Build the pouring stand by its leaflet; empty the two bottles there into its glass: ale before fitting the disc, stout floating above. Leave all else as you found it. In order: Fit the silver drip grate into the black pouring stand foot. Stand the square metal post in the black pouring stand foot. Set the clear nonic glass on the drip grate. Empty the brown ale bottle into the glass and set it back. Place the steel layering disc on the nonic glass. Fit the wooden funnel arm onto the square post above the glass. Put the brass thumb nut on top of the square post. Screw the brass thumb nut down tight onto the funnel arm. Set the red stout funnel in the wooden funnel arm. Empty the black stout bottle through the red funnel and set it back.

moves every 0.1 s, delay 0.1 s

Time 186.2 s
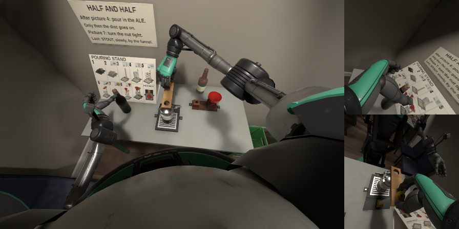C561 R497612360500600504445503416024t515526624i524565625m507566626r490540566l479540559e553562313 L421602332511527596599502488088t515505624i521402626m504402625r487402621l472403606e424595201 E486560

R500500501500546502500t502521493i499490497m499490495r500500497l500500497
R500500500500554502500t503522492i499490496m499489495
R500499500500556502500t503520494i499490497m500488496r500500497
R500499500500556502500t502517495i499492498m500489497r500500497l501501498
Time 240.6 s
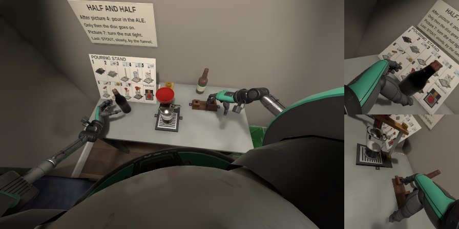C561 R564636338500600499431500573096t515489623i523602625m507604625r490541566l478539559e609574244 L410649349570525567569501427090t515506624i521401625m504401625r487401621l473402605e399583240 E486560

L521507518
L518506517
L513504512
L508502508
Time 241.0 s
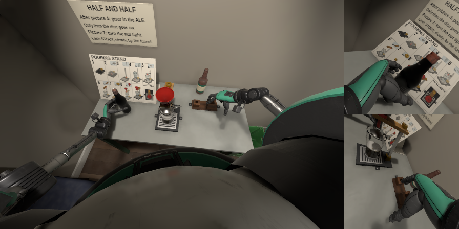C561 R564636338500600499431500573096t515489623i523602625m507604625r490541566l478539559e609574244 L418652356570525567569500427090t515506624i521401625m504401625r487401621l473402605e406585246 E486560

L503502503
hold
hold
hold
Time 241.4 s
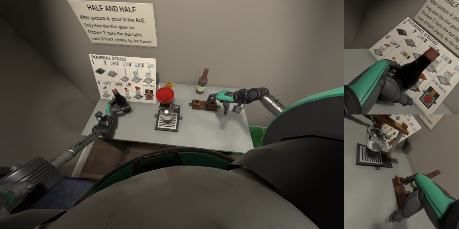C561 R564636338500600499431500573096t515489623i523602625m507604625r490541566l478539559e609574244 L420653358570525567569501427090t515506624i521401625m504401625r487401621l473402605e408586249 E486560

Lt500494500i500505500m500505500r500505500l500505502
hold
Lt500494500i500504500m500505500r500505500l500505502
Lt500494500i500504500m500505500r500505500l499506501
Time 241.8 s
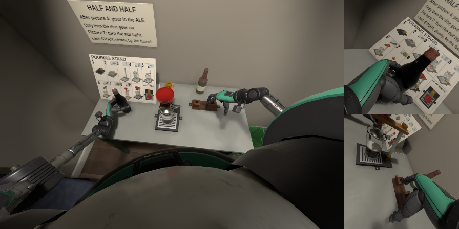C561 R564636338500600499431500573096t515489623i523602625m507604625r490541566l478539559e609574244 L420653358570525567569501427081t515501624i521405626m504405625r487404621l473408608e408586249 E486560

Lt500494500i500504500m500505500r500505500l499505501
Lt500494500i500504500m500505500r500505500l499502500
Lt500495500i500504500m500505500r500505500l499498499
Lt500495500i500504500m500505500r500505500l499497498
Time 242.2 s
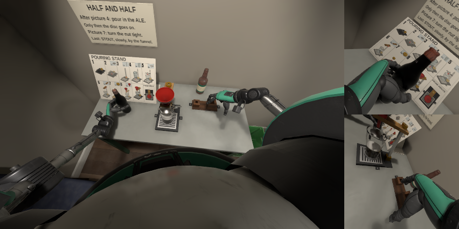C561 R564636338500600499431500573096t515489623i523602625m507604625r490541566l478539559e609574244 L420653358570525567569500427069t515494624i521410626m504411625r487411621l473417611e408586249 E486560

Lt500495500i500504500m500505500r500505500l499497498
Lt500495500i500504500m500505500r500505500l499493498
Lt500496500i500504500m500505500r500505500l499492498
Lt500501500i500505500m500505500r500501500
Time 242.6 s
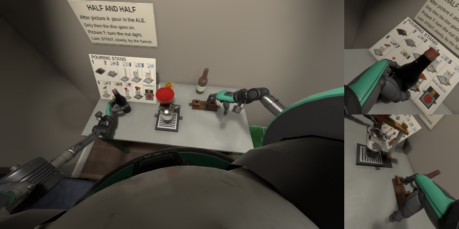C561 R564636338500600499431500573096t515489623i523602625m507604625r490541566l478539559e609574244 L420653358570525567569501427058t515489624i521415626m504417625r487417621l473417611e408586249 E486560

Li500505500m500501500
Li500505500m500499500r500499500
Li500505500
Lt500493500i500503500m500502500r500501500
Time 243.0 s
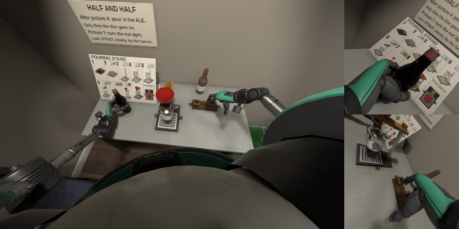C561 R564636338500600499431500573096t515489623i523602625m507604625r490541566l478539559e609574244 L420653358570525567569501427056t515490624i521420626m504419625r487417621l472410609e408586249 E486560

Lt501479498i500509499m500506499r500503500l500501500
Lt502466493i500517497m500510498r500504500
Lt503463491i499520496m500511498r500505500l500502501
Lt502465490i499523495m500513497r501506499l500503501
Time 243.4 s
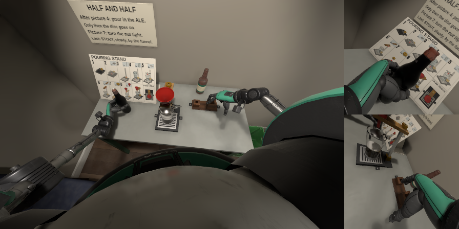C561 R564636338500600499431500573096t515489623i523602625m507604625r490541566l478539559e609574244 L420653358570525567569501427050t516485624i521421626m504420625r487418622l473411609e408586249 E486560

L500500500t502466491m500514497l500502501
hold
Ll500499500
hold
